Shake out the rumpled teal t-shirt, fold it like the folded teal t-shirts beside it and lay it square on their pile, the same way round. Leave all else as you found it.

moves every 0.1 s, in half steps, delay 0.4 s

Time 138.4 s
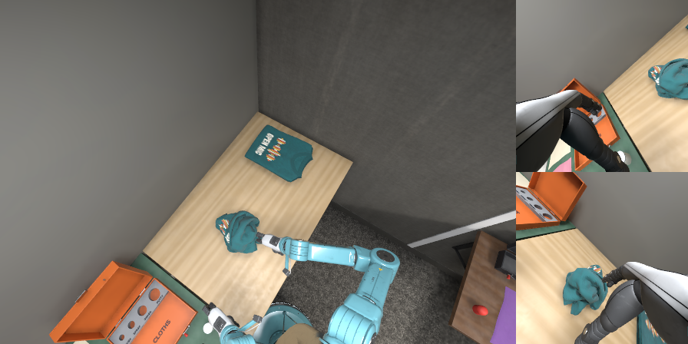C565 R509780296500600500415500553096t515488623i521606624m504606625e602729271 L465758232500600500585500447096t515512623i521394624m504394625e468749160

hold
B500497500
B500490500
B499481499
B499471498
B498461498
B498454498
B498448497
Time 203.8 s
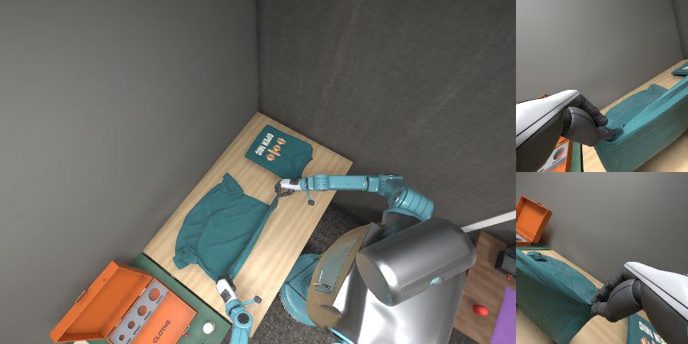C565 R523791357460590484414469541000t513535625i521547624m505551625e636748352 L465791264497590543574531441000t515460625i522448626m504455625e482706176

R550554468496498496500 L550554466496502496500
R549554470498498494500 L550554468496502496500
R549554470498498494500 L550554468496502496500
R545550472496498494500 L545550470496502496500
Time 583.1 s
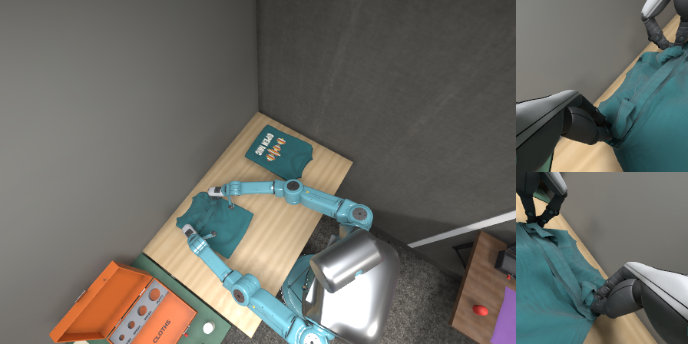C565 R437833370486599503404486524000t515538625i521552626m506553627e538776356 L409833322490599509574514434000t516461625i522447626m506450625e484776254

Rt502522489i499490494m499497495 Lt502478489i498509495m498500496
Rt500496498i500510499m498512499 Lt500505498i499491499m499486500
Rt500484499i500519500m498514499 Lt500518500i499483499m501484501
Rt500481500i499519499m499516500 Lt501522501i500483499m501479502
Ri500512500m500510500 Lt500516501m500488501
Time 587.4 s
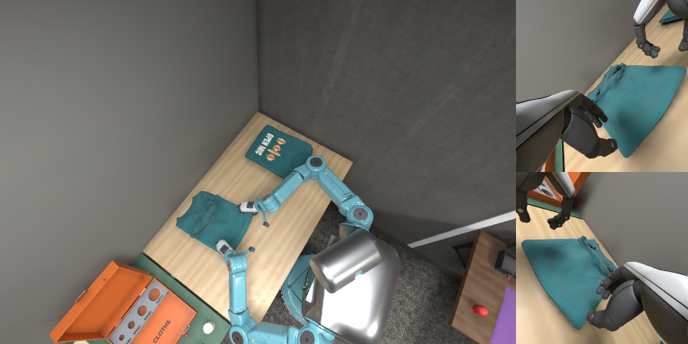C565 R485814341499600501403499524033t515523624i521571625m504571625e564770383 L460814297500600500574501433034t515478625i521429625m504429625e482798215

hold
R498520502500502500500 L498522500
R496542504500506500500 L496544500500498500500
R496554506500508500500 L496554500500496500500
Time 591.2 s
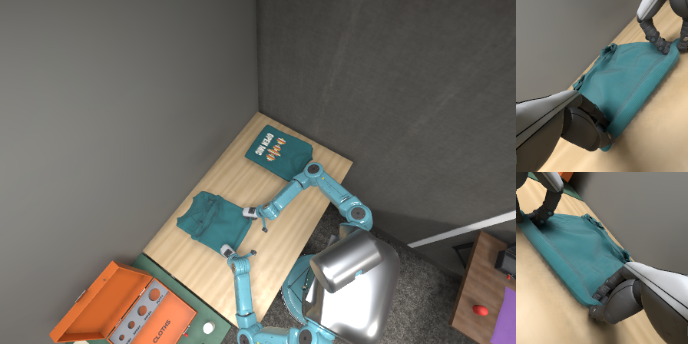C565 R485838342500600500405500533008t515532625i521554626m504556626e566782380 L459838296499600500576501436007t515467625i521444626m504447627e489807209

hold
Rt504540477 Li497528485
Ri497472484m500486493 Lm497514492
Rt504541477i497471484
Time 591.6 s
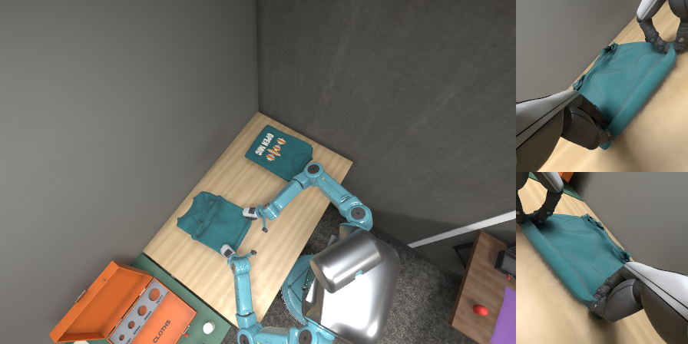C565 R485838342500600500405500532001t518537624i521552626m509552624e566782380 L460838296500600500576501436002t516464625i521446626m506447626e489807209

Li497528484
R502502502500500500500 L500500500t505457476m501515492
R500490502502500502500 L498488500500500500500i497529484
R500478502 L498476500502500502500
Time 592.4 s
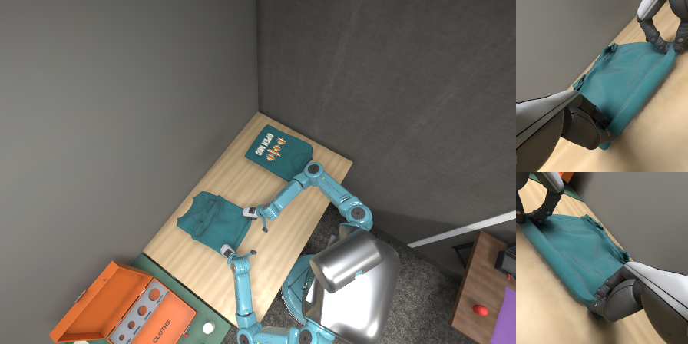C565 R485837342499600500405499532000t518537624i521552626m508552625e566782380 L460837296500600500576500436002t516464625i521447626m504448625e489807210

R498468502502500504500 L498468500504500502500
R500472500500500504500 L498472500504500502500e490488500
R500484500500500502500 L498484500
hold
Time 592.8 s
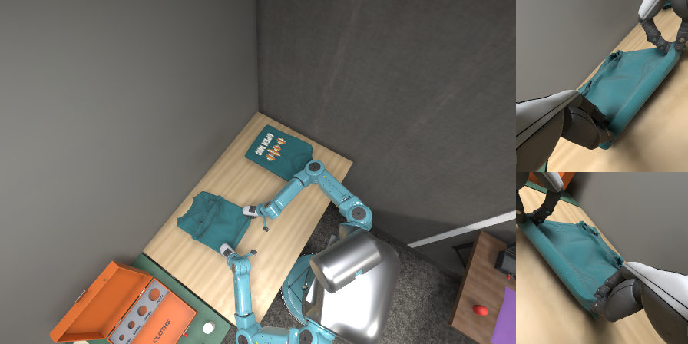C565 R485830343496600502405496532000t518537624i521552626m508552625e566779382 L459831296497600503576504436002t516464625i521447626m504448626e487805210

hold
R500500500
hold
hold
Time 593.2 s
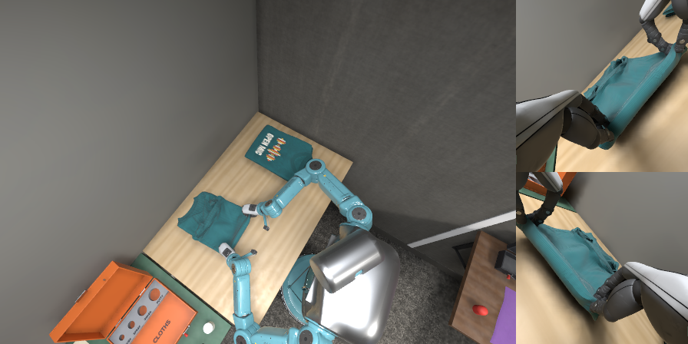C565 R484825343493600502406493532000t518537624i521552626m508552625e566777383 L459825296495600505576507436002t516464625i521446626m504448626e486803210

R496488502502500502500 L498488502502500502500
R492472506502500506500 L492472506504500504500
R490460508502500508500 L490460508506502506500
R490458510502500508500 L490458508506502506500
R488460507504498508500 L488458507506502506500
R488460507504498508500e500480506 L488458507506502506500
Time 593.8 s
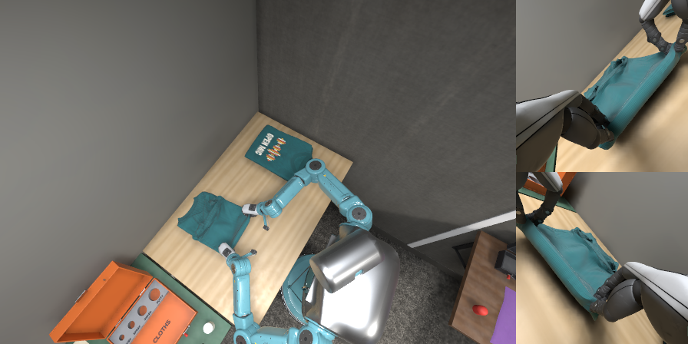C565 R484824343493600503406493532000t518537624i521552626m508552625e566776383 L458824297494600505576507436002t516464625i521446626m504448626e485803210

R488458507504500508500e498478506 L488460507506502506500
R490458508504500508500e500482504 L488460507506500508500
R490460508502500508500e500484504 L488458507506500508500
R488460507502500508500 L488458507506502506500
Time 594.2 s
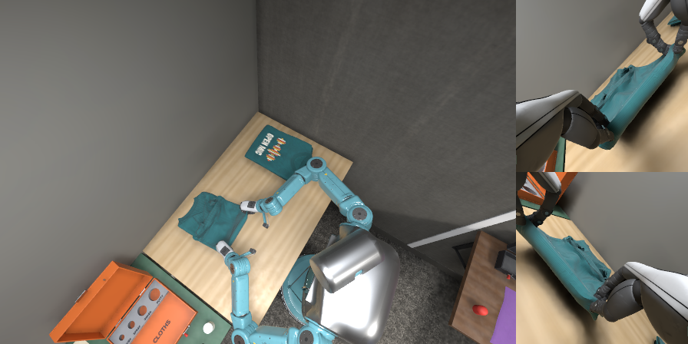C565 R481814345486599505406485531000t518537624i521552626m508552625e566772384 L455814299490599510575514435002t516464625i522446626m504448626e483800211

R488460507504498508500 L488460507506502506500
R488458507504498508500 L488460505506502506500
R492458506504500510500 L492456506508502506500
R494456506504500510500 L494456504508500508500
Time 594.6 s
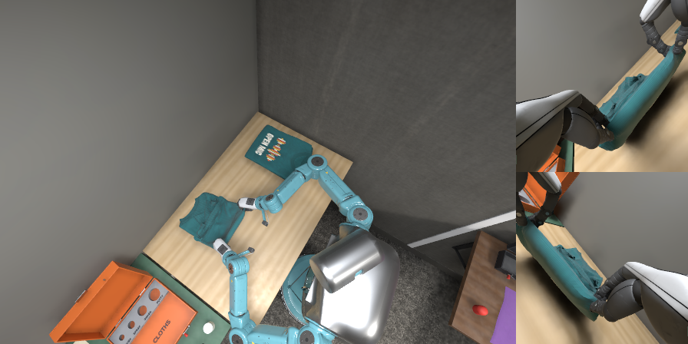C565 R478807347481598506407480531000t518537624i521552626m508552625e566769385 L453807300485598513574520436002t516463625i522446626m504448626e481798213

R496454504504500510500 L494454504508500510500
R496454504503500512500 L496454504508500508500e490480502
R496454504503500512500 L496454504508500508500
R494454504503500512500 L494454502508500508500
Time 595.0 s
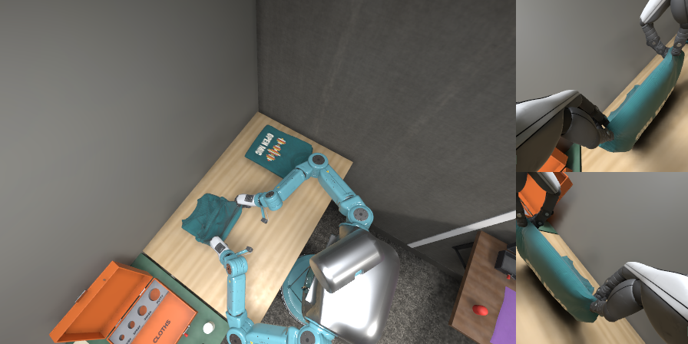C565 R476798348475596509408473530000t518537624i521552626m509552625e566766385 L450798302481597518572526435002t516463625i522446626m504448626e479795214

R494454504503500512500 L494454502510500508500
R496454504504500510500e502480502 L494454504510500508500
R496454504504500510500e502478502 L496454504508500508500
R496454504503500512500 L496454502508500510500
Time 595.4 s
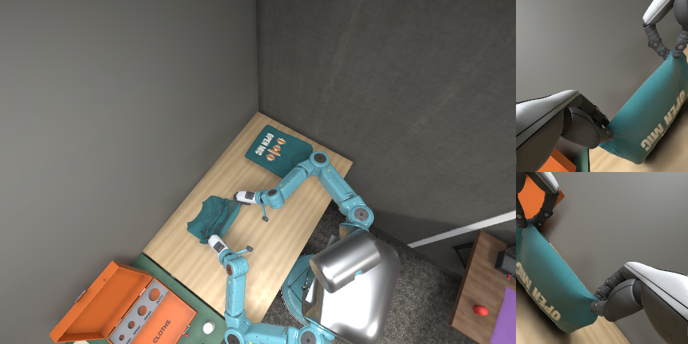C565 R474786349466593511411464529000t518537624i521552626m509552625e566763386 L449786303473594523570535437001t516463625i522446626m504448626e477790215

R496456504503500512500 L494454502508500510500
R494454502503500512500 L494454504508500508500
R504454498505500512500 L504456498510500508500
R516458491505500512500 L517458489510500510500
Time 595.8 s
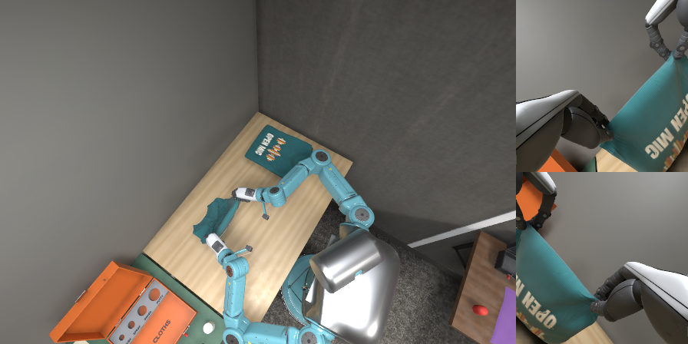C565 R473778350459590513414457528000t518537624i521553626m509552625e567760386 L447778303469591529568542440001t516463625i522446626m504448626e476788216

R525458485503500512500 L523458483510500510500
R525458485503500514500 L525458483510500510500
R525458485505500514500e508484504 L523458485510500510500
R525460485505500512500e506480502 L523458485510500510500
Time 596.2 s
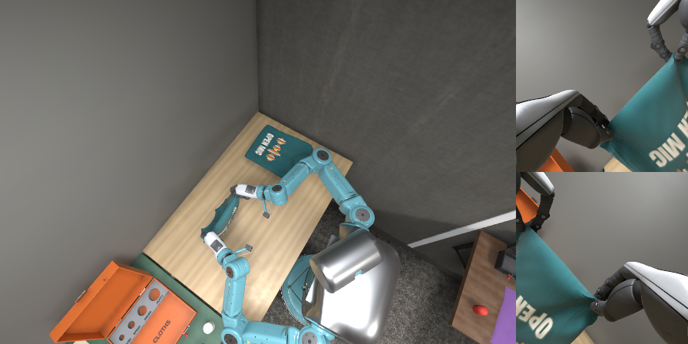C565 R472768350451586516418449527000t518537624i521553626m509552625e567758386 L447768304463586534564550442001t516463625i522445626m504447626e475785217

R525460485505500512500 L525458485510500510500
R525458485503500514500 L525460483510500510500
R525458485503500514500 L525460483510500510500
R523458485505500512500 L523458485510500510500
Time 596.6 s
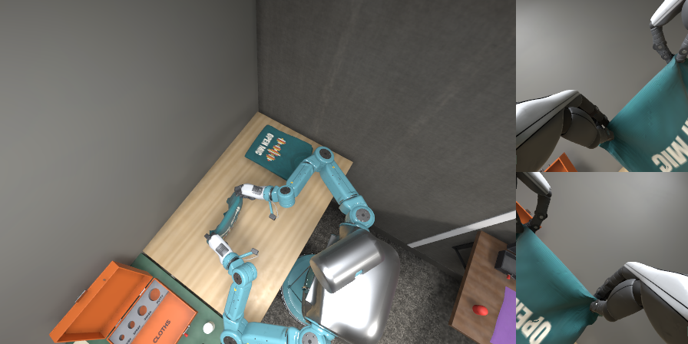C565 R477759347443580518424440525000t518537624i521553626m509552625e569755387 L451759301456581540560559446001t516463625i522445626m504447626e474784216

R525460485505500512500 L525458485510500510500
R525460485503500512500 L525460485510500510500
R517472489504500510500 L517472489
R506488494 L506488494504498504500
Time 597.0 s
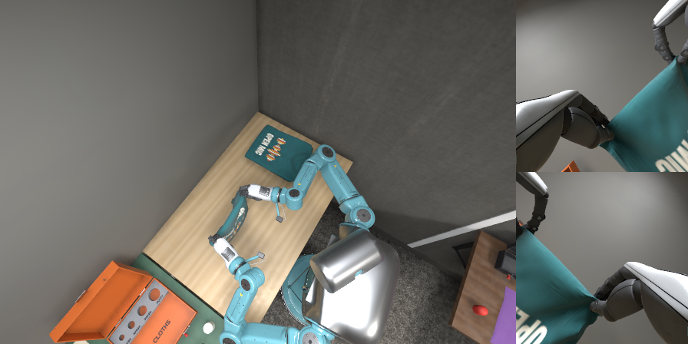C565 R482750344435574521430432523000t518537624i521553626m509552625e570752388 L456750298450574545555567450001t516463625i522445626m504447626e473782215

L500498500e498494496
L500500502500500500500
hold
hold
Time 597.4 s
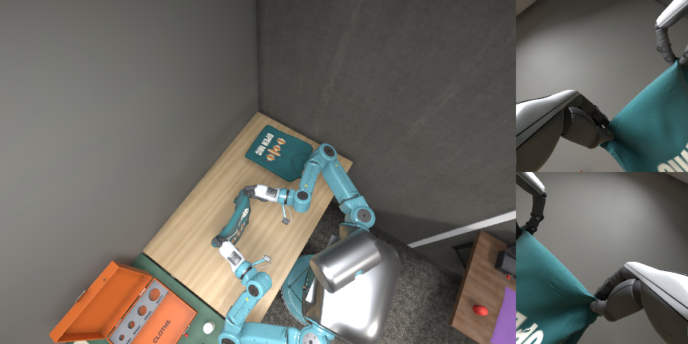C565 R487741341429567523436426520000t518537624i521553626m509552626e570750388 L461742295445568549550574455001t516462625i522445626m504447626e472779216

hold
hold
hold
hold
